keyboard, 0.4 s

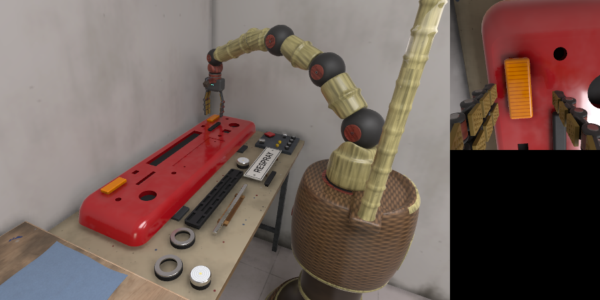R -38 531 1464, 0 100 0, 89 0 -45, 70. Base. Camera 1471, 2 46 89, 100 -3 0

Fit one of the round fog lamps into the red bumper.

> d35 r4 s77 e13
